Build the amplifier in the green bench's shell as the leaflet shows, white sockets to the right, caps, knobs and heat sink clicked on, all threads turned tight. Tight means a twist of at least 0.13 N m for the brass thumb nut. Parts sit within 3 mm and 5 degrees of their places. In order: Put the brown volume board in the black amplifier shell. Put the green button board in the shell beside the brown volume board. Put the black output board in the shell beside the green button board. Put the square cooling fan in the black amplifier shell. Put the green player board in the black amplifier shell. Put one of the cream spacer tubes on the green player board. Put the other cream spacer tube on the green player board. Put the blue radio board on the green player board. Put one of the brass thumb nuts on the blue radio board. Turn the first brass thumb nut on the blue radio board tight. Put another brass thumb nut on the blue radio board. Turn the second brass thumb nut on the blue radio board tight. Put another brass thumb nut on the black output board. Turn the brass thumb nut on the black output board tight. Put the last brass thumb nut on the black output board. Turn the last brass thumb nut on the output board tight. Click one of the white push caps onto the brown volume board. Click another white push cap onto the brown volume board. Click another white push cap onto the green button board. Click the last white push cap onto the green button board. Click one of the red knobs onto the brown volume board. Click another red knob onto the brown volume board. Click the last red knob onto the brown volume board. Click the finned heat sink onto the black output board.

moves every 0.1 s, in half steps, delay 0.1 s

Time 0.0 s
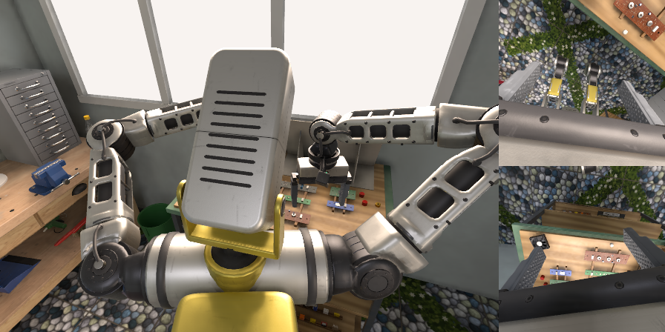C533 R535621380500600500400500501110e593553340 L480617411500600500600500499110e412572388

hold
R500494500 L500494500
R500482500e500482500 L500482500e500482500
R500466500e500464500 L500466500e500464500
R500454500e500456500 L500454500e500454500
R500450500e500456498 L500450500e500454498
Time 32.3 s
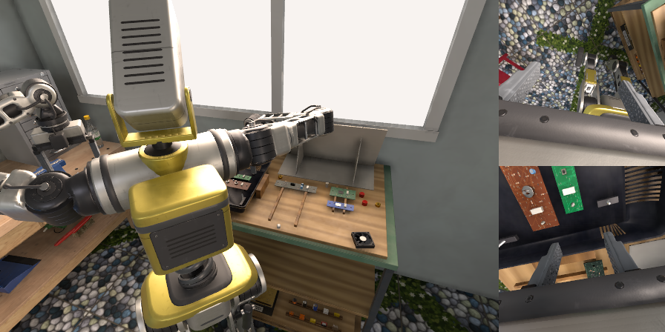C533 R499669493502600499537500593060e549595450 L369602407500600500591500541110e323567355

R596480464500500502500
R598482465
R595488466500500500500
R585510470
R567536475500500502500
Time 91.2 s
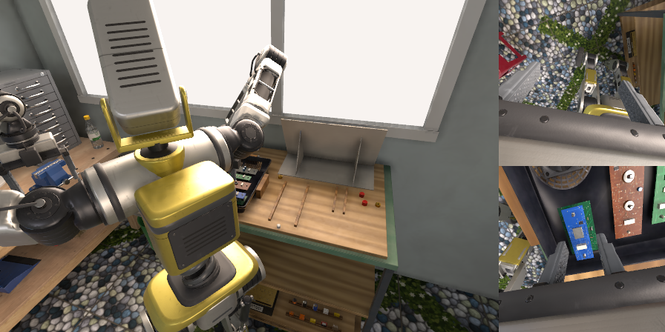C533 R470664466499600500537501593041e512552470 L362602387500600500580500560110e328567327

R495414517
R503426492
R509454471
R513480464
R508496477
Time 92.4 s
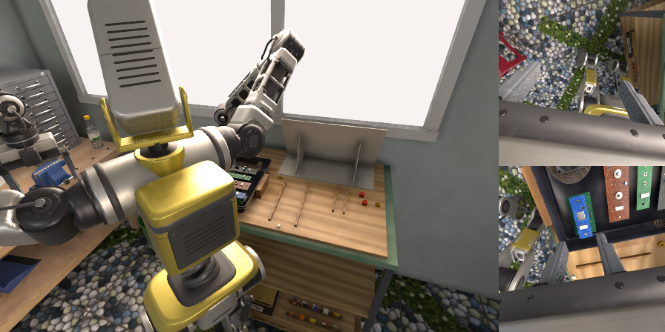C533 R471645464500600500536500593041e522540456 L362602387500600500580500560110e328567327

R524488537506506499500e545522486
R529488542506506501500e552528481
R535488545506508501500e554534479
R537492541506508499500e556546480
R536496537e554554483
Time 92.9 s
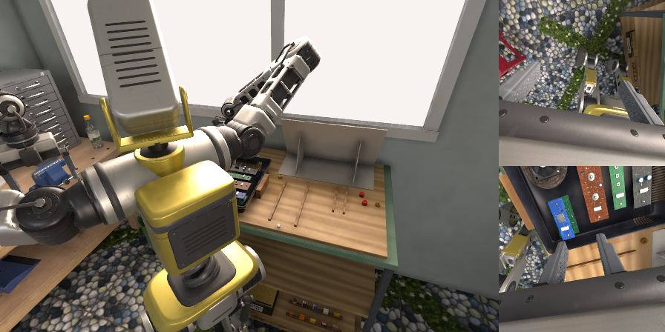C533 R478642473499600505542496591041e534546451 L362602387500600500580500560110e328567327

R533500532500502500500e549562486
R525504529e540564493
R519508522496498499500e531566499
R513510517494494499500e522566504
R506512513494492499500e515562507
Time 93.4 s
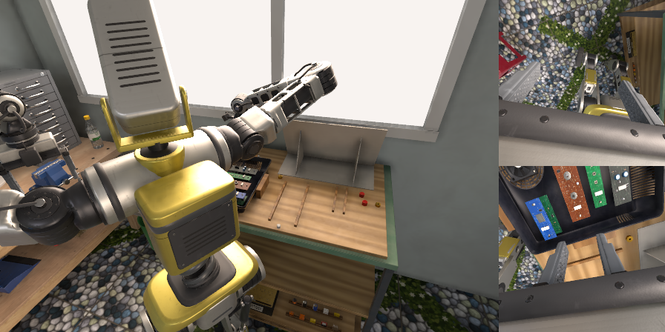C533 R485642482499600505544496590041e546562448 L362602387500600500580500560110e328567327

R500512510496492499500e506552509
R499510508496494497500e502542511
R497506508496494497500e498530512
R497504504e499524508
R498502502498498500500e499512504
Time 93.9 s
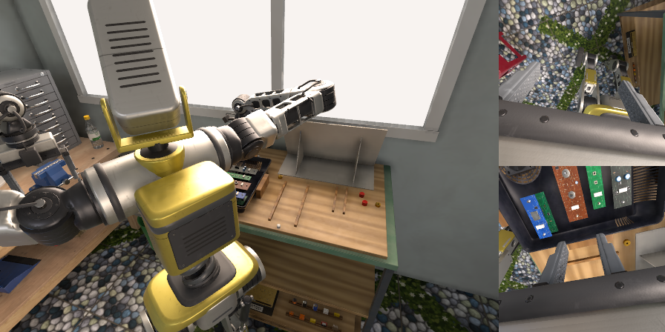C533 R486645484500600500537500593041e548575450 L362602387500600500580500560110e328567327

R498500502500498500500e500504502
hold
hold
hold
R517512505500488500497
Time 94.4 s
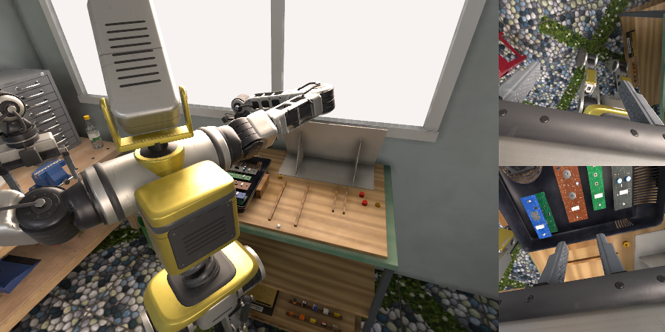C533 R486645485500600500536500593041e548577451 L362602387500600500580500560110e328567327

R534526512500474500500
R549542519500460500500
R561550523500450500500
R570556527500444500500
R572558529502442500500
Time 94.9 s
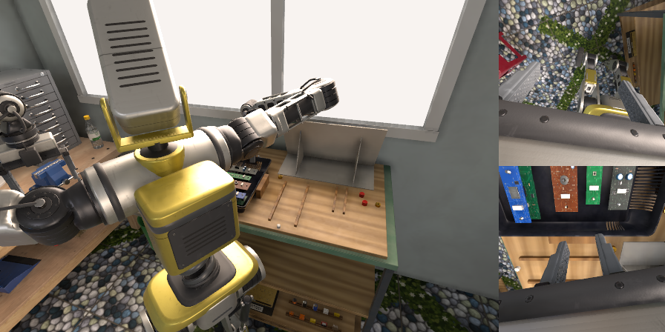C533 R496654488500600500509500600038e549572448 L362602387500600500580500560110e328567327

R574558529502440500500
R572558527500440500500
R570556527500444500500
R563552525500448500500
R551540519500458498500
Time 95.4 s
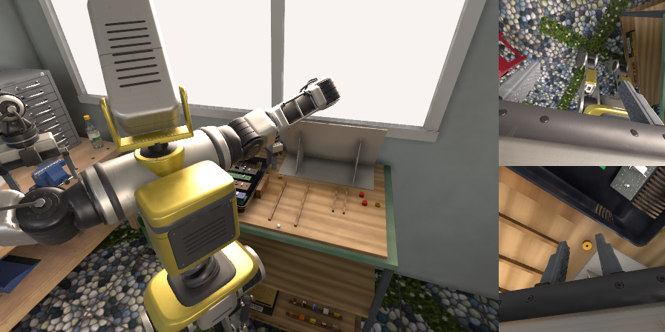C533 R515669496500600500457500590038e549572448 L362602387500600500580500560110e328567327

R534528512500470498500
R517514507502484500500
hold
hold
hold
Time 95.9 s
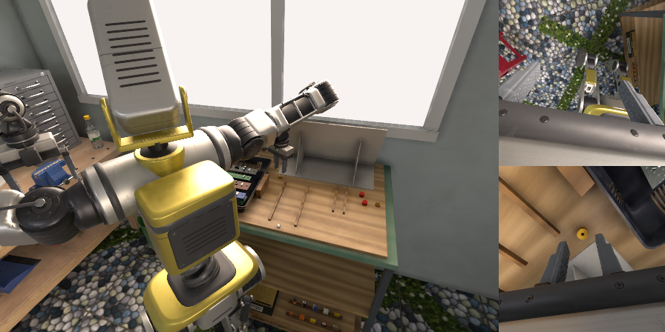C533 R523676499500600500437500578038e549575450 L362602387500600500580500560110e328567327

R500514500
R502528502498502500500
R502536502
R500534502
R500532500
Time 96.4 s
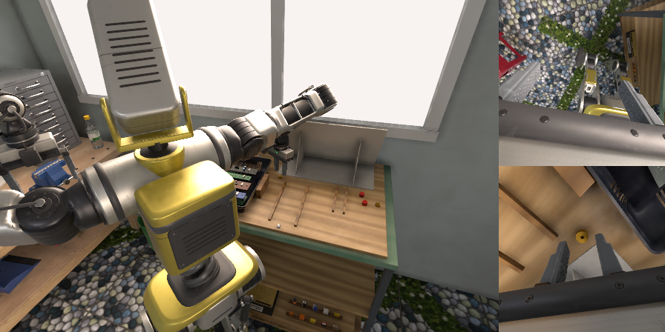C533 R523681499500600499438500578038e548578451 L362602388500600500580500560110e328567327

R500526500
R500514500
R500504500
hold
hold
R500500500500500500476
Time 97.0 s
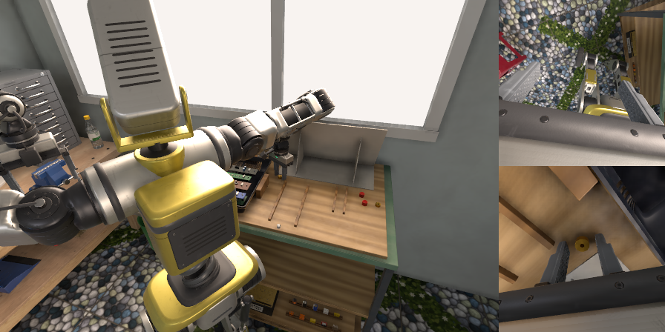C533 R523686499500600499438500578038e547582453 L362602387500600500580500560110e328567327

hold
hold
hold
R500488500
R498464500500500500495
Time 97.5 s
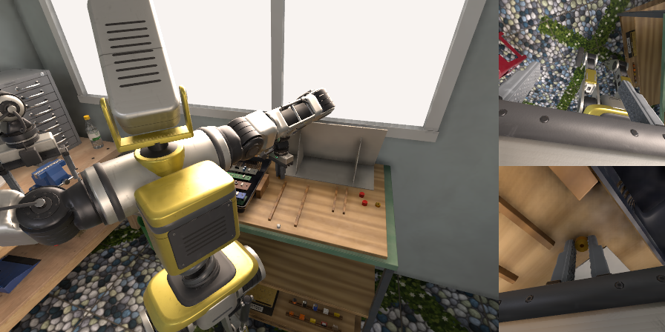C533 R523686499500600499438500578018e547582453 L362602387500600500580500560110e328567327

R496442499502498500500
R491430496502492500500
R474434485500480500500
R448448472498462500500
R426464460498448500500
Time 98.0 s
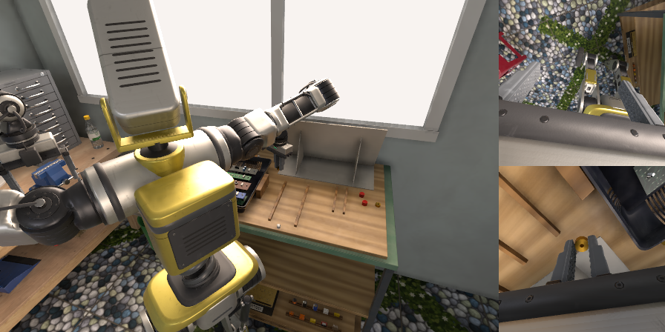C533 R521672498500600501432500573018e549572448 L362602387500600500580500560110e328567327

R413476454500438500500
R407486451500432500500
R406490449498430500500
R404490448498428500500
R404490448500428500500
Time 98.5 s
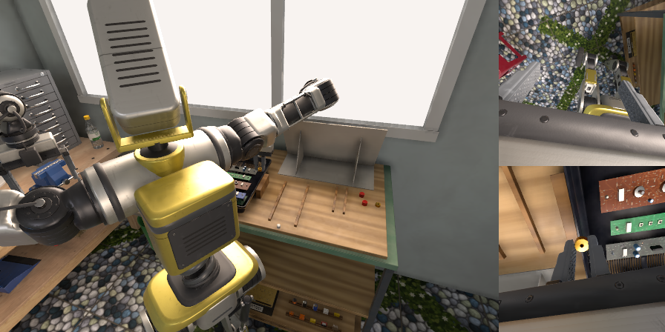C533 R498665486501600500403501524018e548574450 L362602387500600500580500560110e328567327

R404492448500430502500
R404492448500430502500
R406496449500432500500e456594539
R409504451500434500500
R429516463500448500500
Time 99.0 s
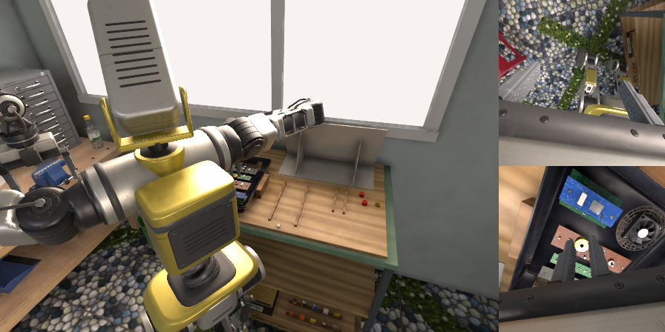C533 R472663472500600500409500459018e541594459 L362602387500600500580500560110e328567327

R463532479500472500500
R487532494500490500500
R498518498
hold
hold
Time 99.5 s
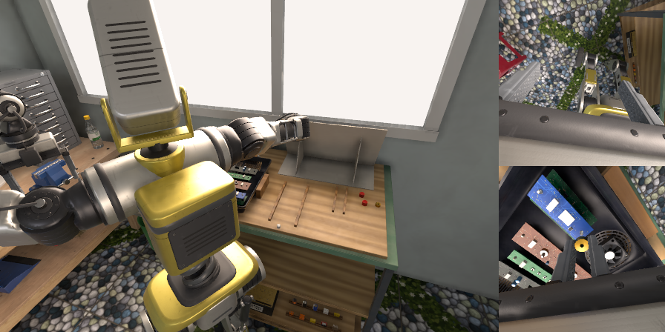C533 R462669467500600500422500437018e533606462 L362602388500600500580500560110e328567327

hold
R500504498
R503508496
R502514498
R502520500
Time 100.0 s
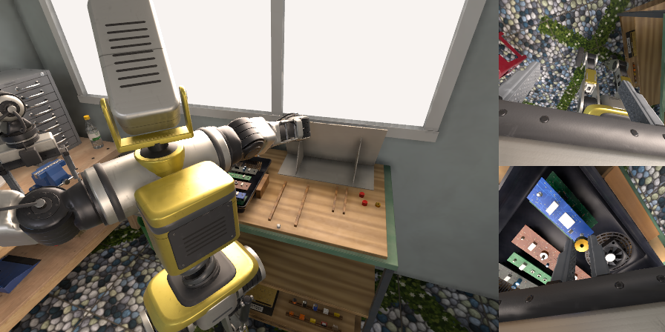C533 R462670466500600500422501437018e533606462 L362602387500600500580500560110e328567327

R500522500
R500520500
R500512500
R500504500
hold
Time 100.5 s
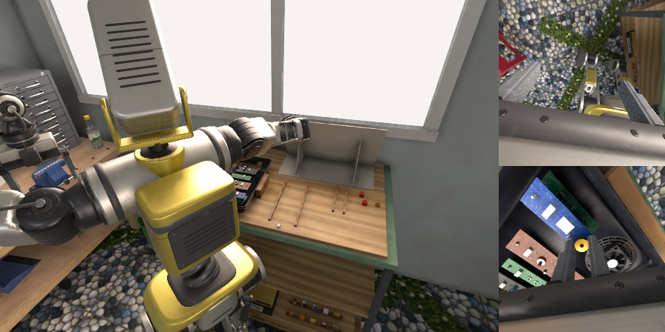C533 R462675466500600500422500437018e533608462 L362602387500600500580500560110e328567327

hold
R500500500500508500500
R500500500500522500500
R500500500500554500500
R500500500500588500500
R500500500500604500500
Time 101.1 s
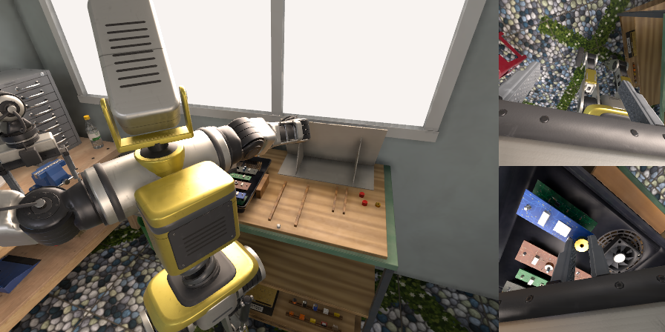C533 R462675466500600500407500462018e533609462 L362602387500600500580500560110e328567327

R500500500500608500500
R500500500500608500500
R500500500500608500500
R500500500500608500500
R500500500500608500500
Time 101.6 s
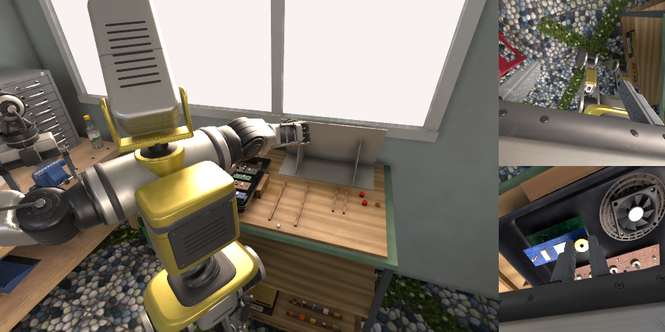C533 R462675466500600500418500558018e533611460 L362602387500600500580500560110e328567327

R500500500500606500500
R500500500500606500500
R500500500500608500500
R500500500500608500500
R500500500500608500500
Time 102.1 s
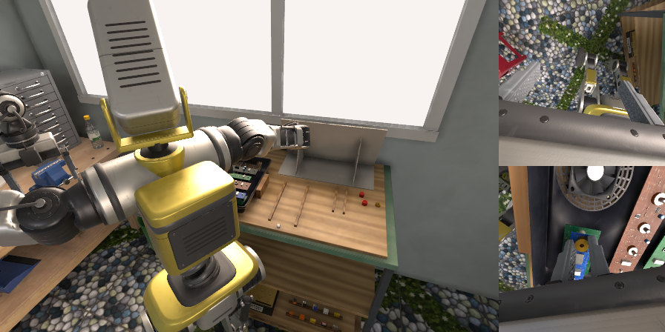C533 R462675466500600500505500600018e534614459 L362602387500600500580500560110e328567327

R500500500500608500500
R500500500500608500500
R500500500500608500500
R500500500500608500500
R500500500500608500500
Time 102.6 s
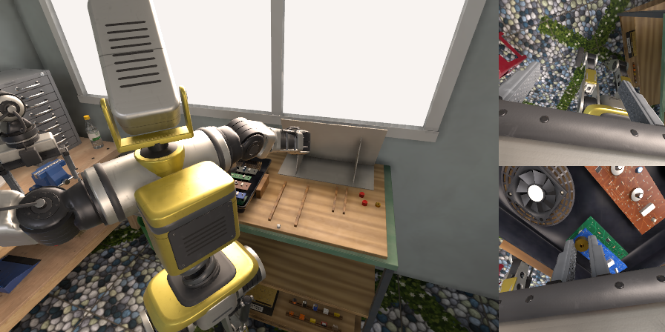C533 R462675466500600500587500549018e534617457 L362602387500600500580500560110e328567327

R500500500500608500500
R500500500500608500500e495528481
R500500500500606500500
R500500500500606500500
R500500500500608500500
